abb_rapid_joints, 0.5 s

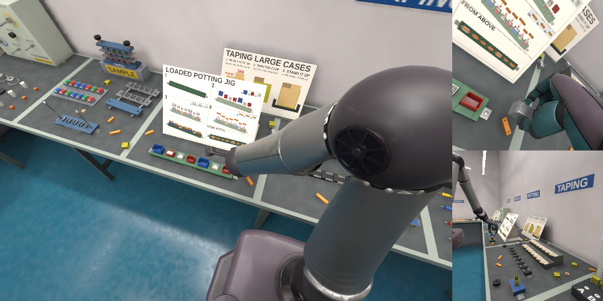R joints -40 21 10 129 101 -35 -62, 367 223 103, 0 -9 -100, 100 -3 0, 9, tips 15 30 124, 16 67 125, 7 43 69, -10 41 61, -22 40 55. Torso joints 719. Base. Head 20 57. Camera 7 179 742, 52 18 -84, 34 -94 0
MoveAbsJ [-40.2,20.6,10.4,129.2,101.1,-35.2,-61.5], vmax, fine, tool0;
g_MoveTo 9.5;
Set_thumb [14.9,30.4,124.5];
Set_index [15.6,66.6,125.2];
Set_middle [6.6,43.2,68.7];
Set_ring [-10.3,41.2,60.9];
Set_little [-21.8,40.3,55.3];
Set_torso [719.3];
Set_base [0.0,0.0,0.0];
Set_head [19.8,56.7];

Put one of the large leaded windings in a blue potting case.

MoveAbsJ [-49.2,35.1,18.6,106.0,112.9,-50.5,-69.0], vmax, fine, tool0;
g_MoveTo 0.0;
Set_thumb [15.2,33.1,123.6];
Set_index [16.0,63.3,124.4];
Set_middle [6.6,43.2,69.1];
Set_ring [-10.5,41.4,60.7];
Set_little [-21.2,39.5,55.9];
Set_base [0.0,0.1,0.0];
Set_head [19.6,56.7];
